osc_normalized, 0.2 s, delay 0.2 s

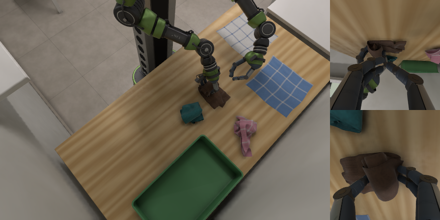R 407 -90 804, 14 -2 -99, -98 17 -14, 53, tips 0 -35 146, 12 35 147, -12 35 147. L 466 9 874, -14 -78 -61, 98 -18 0, 4, tips 0 11 146, 12 -10 147, -12 -10 147. Base. Camera 587 -572 1750, -24 23 -94, 68 73 1

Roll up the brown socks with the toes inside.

[-0.017, 0.003, -0.005, 0.000, 0.006, 0.000, 0.61, 0.000, 0.000, 0.000, 0.000, -0.017, 0.000, 0.000, -0.018, 0.000, 0.000, 0.000, 0.000, 0.000, 0.000, 0.000, 0.93, 0.000, 0.000, 0.000, 0.000, 0.000, 0.000, 0.000, 0.000, 0.000, 0.000, 0.000, 0.000]
